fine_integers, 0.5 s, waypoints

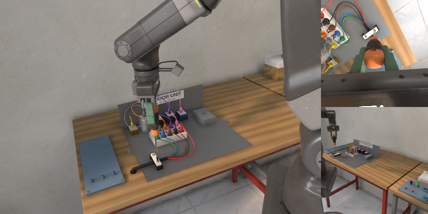R 500 -45 979, 0 0 -100, -32 95 0, 31. Base. Camera 168 496 1333, 43 -78 -46, -89 -44 -10
49954,-4462,97910,-5085,30994,-4,3100,0,0,0

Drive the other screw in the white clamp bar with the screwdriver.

49954,-4462,98310,-8369,30366,35,2170,-45,-6,0
